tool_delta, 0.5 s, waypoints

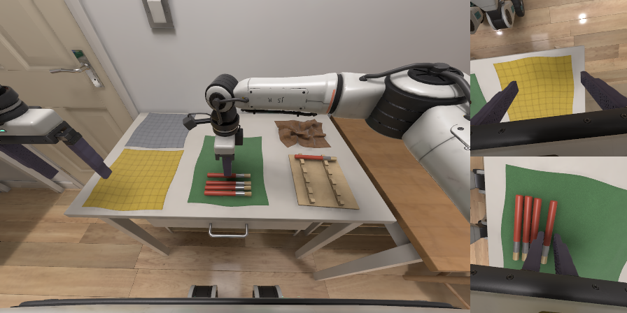R -24 414 316, 0 100 0, 1 0 100, 20. L -393 318 232, 0 100 0, -100 0 0, 128. Base. Head 0 48. Camera 1260, 0 74 67, 100 0 0

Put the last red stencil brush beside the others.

R313546480500500504512 B500500500
